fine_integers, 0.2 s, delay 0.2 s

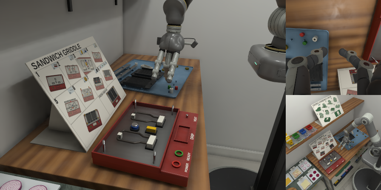R 493 66 982, 2 7 -100, 12 99 7, 29, tips 0 -27 176, 30 125 157, 0 25 178, -30 125 156. Base. Camera 403 980 1301, 20 -89 -42, -97 -23 3
49315,6556,98237,1876,31229,1068,2867,0,-2725,17606,3034,12496,15661,0,2472,17798,-3034,12513,15648,0,0,0

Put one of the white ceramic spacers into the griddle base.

48131,371,94709,-84,31379,1112,2872,0,-2677,17600,3034,12540,15692,0,2498,17774,-3034,12560,15579,-3,0,-1
